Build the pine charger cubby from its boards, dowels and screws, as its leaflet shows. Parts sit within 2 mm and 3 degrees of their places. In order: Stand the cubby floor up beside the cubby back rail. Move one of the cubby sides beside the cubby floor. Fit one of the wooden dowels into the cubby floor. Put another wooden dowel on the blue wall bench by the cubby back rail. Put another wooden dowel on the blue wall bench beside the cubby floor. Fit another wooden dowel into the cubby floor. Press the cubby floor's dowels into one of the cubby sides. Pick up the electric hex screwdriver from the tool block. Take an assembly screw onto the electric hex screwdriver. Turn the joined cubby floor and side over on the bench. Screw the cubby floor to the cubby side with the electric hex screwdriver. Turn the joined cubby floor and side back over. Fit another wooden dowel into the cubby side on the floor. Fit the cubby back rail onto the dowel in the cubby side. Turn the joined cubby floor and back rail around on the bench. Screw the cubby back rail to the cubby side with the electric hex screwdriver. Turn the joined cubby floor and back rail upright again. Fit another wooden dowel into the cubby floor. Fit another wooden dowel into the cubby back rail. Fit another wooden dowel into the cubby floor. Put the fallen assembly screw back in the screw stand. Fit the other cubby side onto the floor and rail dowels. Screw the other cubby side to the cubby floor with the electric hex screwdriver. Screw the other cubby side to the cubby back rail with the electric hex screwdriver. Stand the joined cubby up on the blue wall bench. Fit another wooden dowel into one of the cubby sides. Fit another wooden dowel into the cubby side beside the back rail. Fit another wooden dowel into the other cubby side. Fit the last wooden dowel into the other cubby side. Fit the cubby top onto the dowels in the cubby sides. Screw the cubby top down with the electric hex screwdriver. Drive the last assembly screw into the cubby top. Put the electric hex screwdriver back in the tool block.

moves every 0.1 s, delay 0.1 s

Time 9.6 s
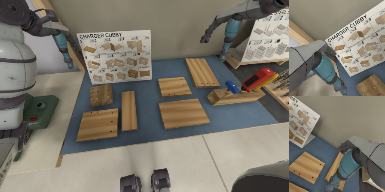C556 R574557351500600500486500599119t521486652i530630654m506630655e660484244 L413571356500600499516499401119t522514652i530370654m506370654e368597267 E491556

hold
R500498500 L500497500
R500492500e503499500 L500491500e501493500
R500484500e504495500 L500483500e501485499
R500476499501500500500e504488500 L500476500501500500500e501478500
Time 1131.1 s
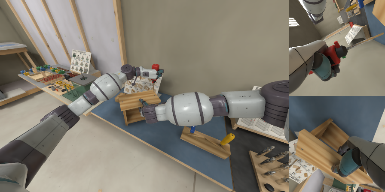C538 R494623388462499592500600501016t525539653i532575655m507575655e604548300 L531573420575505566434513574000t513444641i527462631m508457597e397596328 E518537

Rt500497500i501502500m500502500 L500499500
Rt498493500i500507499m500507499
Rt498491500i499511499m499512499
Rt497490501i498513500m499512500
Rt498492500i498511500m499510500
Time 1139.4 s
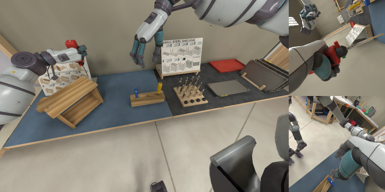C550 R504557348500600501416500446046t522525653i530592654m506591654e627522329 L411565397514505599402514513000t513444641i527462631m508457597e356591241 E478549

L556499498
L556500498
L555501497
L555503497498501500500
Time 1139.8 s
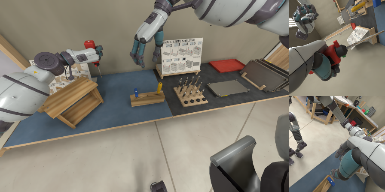C550 R504557348500600500416500446046t522525653i530592654m506591654e627522329 L434565396514505599402513513000t513444640i527462631m508456597e357588246 E478549

L555507498
L554512498e501476522
L553518498499501501500e501471524
L551522498e502462527
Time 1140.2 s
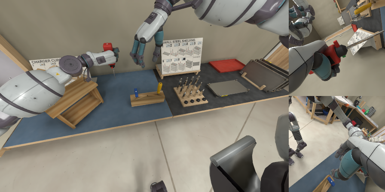C550 R505557348500600500416500446046t522525653i530592654m506591654e627522329 L457569395515506599402513514000t513444640i527462631m508456597e358581253 E478549

L550523498e505454532
L548526498e510454534
L546530499e516462535
L547528499498501501500e521473535
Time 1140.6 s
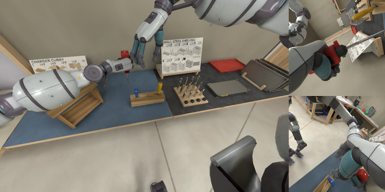C550 R505556348500600500416500446046t522525653i530592654m506591654e627522329 L477579394515505599402513514000t513444640i527462631m508456597e361566265 E478549

L547530499e525485534
L547530499e528493533
L546527499e530497531
L543529498e529504527
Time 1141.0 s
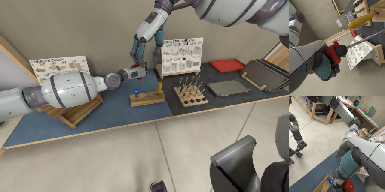C550 R505556348500600501416500446046t522525653i530592654m506591654e627522329 L497591394515506599402513515000t513444640i527462631m508456597e371561279 E478549

L536529498e526510521
L522529499e518516511
L508526499e509518502
L500516499e503512498
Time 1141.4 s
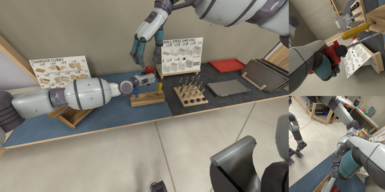C550 R504556348500600501416500446046t522525653i530592654m506591654e626522329 L509603394515507599402512514000t513444640i527462631m508456597e381566287 E478549

Le500504499
L500498500
L500501500498501501500
L500499500
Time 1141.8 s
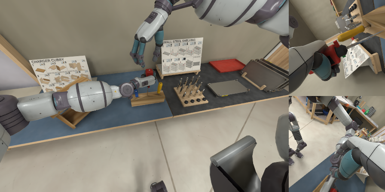C550 R505556348500600501416500446046t522525653i530592654m506591654e627522329 L509606393516507599402512515000t513444640i527462631m508456597e382570286 E478549

hold
L500500499500499500500
L498500499501495499500
L496501499502490499500e506491507
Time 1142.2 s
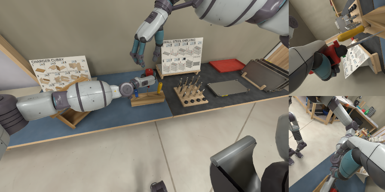C550 R505556348500600501416500446046t522525653i530592654m506591654e627522329 L509606393515507599402512514000t513444640i527462631m508456597e382569286 E478549

L495502499503487500500e508491509
L495503498503486500500e510496509
L496506498502489500500e509503506
L497507499501493500500e506505503
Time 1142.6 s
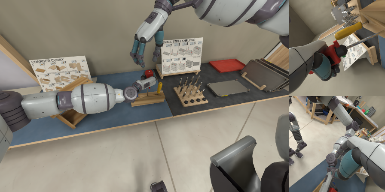C550 R505556348500600500416500446046t522525653i530592654m506591654e626522329 L506607393498502600401513498000t513444640i527462631m508456597e384568289 E478549

L498505500e504503502
L500502499499498500500e502501501
Le501498501
hold
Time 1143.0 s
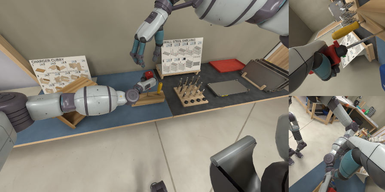C550 R505556348500600501416500446046t522525653i530592654m506591654e627522329 L505609393493501600401513493000t513444640i527462631m508456597e386570289 E478549

L500501500
L500503500
L500506500
L500507500e501504500
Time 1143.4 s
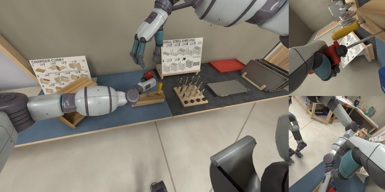C550 R505556348500600501416500446046t522525653i530592654m506591654e627522329 L505610393493501600401513493000t513444640i527462631m508456597e386570290 E478549

L500507500e501503500
Le501501500
L500501500
hold
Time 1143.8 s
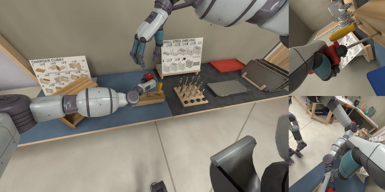C550 R505556348500600501416500446046t522525653i530592654m506591654e627522329 L505612393493501600401513493000t513444640i527462631m508456597e387572289 E478549

hold
L500508500e501504500
L500517500e503511499
L500524500e504515498
L500522500e504514497
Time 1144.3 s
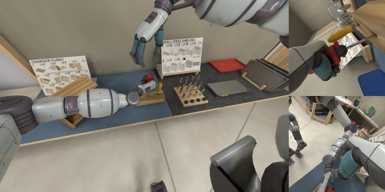C550 R505556348500600501416500446046t522525653i530592654m506591654e627522329 L506615393493501600401513493000t513444640i527462631m508456597e387574289 E478549

L500519499e504512497
L500513500e503508498
L500510499e503506499
L500509499e502505500
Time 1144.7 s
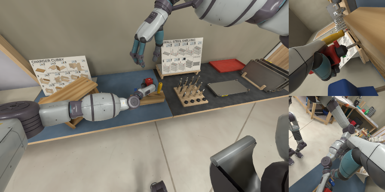C550 R505556348500600501416500446046t522525653i530592654m506591654e627522329 L505623393493501600401512493000t513444640i527462631m508456597e389580288 E478549

Le501503500
L501502500
hold
hold
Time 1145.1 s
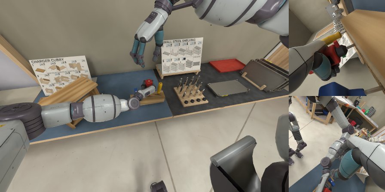C550 R505556348500600501416500446046t522525653i530592654m506591654e627522329 L505626393493501600401512493000t513444640i527462631m508456597e390581287 E478549

hold
L501501500
hold
L500501499
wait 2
L501501500500500499500t503486494i500502498m500504496
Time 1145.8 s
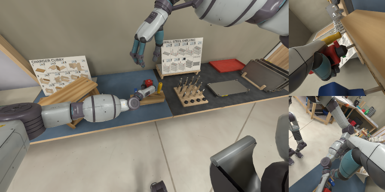C550 R505556348500600501416500446046t522525653i530592654m506591654e627522329 L505626393493502600401512493000t513444640i527462631m508456597e389581287 E478549

Lt501495498i500501499m500502498
Lt500499500i500501500m500501499
Lt500499500i499500500
Li499500500
Lt500498499i501500500
Lt502508504i503487510m500498517
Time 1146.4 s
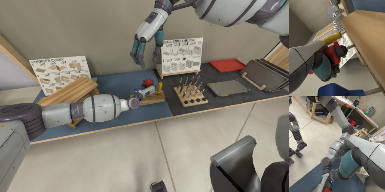C550 R505556348500600501416500446046t522525653i530592654m506591654e627522329 L505626393494502600401513494000t512446641i527462631m508456598e389582287 E478549

Lt504520508i505470518m499481539
Lt507527510i503462520m498463551
L500500500t510530508i500462517m498455544
Lt507510504i498488506m499476520
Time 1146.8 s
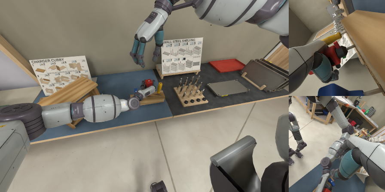C550 R505556348500600501416500446046t522525653i530592654m506591654e627522329 L506626393494502600401513494005t515464649i532436648m507441635e390582287 E478549

Lt504488499i498501499m500495504
Lt503467492i499518493m500510495
Lt499509500i500492500m500497499
Lt499517502m500494501
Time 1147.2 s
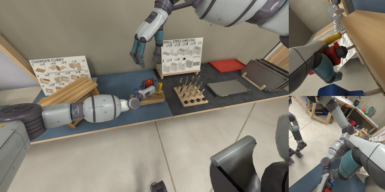C550 R505556348500600501416500446046t522525653i530592654m506591654e627522329 L506626393494502600401513493020t522463651i529426652m506419654e390582287 E478549

Lt498515504
Lt500499501
Lt500494500
hold
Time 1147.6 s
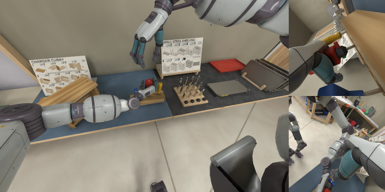C550 R505556348500600501416500446046t522525653i530592654m506591654e627522329 L505626393493502600401513493040t521475653i530414654m506413654e390582287 E478549

L500500499
L502498495
L503494492e498494501
L502486494e497488503
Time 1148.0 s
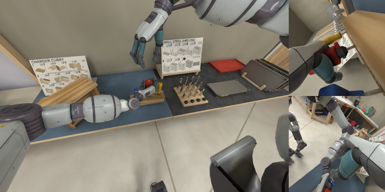C550 R505556348500600501416500446046t522525653i530592654m506591654e627522329 L506626392494502600401513493037t522471653i530414654m506413654e389582287 E478549

L500478498e495484503
L500474500e495483503
L500473500e495482503
L500473500e495481504
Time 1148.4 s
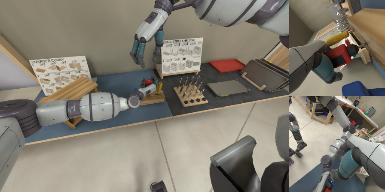C550 R505556348500600501416500446046t522525653i530592654m506591654e627522329 L506618391493501600401513493037t521471653i530414654m506413654e388577288 E478549

L500473499e495481504
L501470496e494479503
L501467490e493477501
L502467480e491476499
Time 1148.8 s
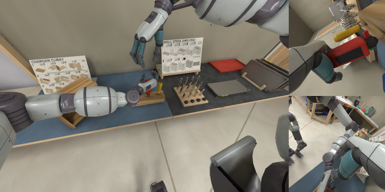C550 R505556348500600500416500446046t522525653i530592654m506591654e627522329 L506607390493502600401513493037t521471653i530414654m506413654e385568289 E478549

L502471471e489479497
L502477464e489484495
L502482464e490490494
L502489476e495494497
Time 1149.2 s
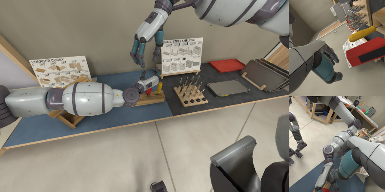C550 R505556348500600500416500446046t522525653i530592654m506591654e627522329 L507595379494502600401513493037t521471653i530414654m506413654e381560289 E478549

R500500500
hold
hold
hold
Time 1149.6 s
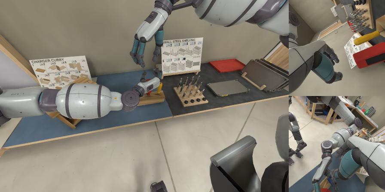C550 R505556348500600501416500447046t522525653i530592654m506591654e627522329 L507592373493502600401513493037t521471653i530414654m506413654e380558288 E478549

hold
hold
hold
hold
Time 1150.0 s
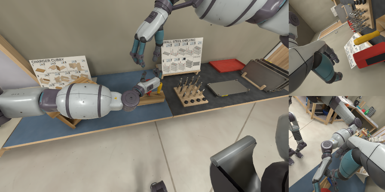C550 R505556348500600501416500446046t522525653i530592654m506591654e627522329 L507592373493502600401513493037t521471653i530414654m506413654e380558288 E478549

hold
hold
hold
hold
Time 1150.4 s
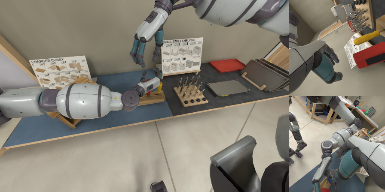C550 R505556348500600501416500446046t522525653i530592654m506591654e627522329 L507592373493502600401513493037t521471653i530414654m506413654e380558288 E478549

hold
hold
hold
hold
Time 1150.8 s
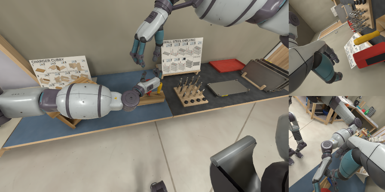C550 R505556348500600501416500446046t522525653i530592654m506591654e627522329 L507592373493502600401513493037t521471653i530414654m506413654e380558288 E478549

done
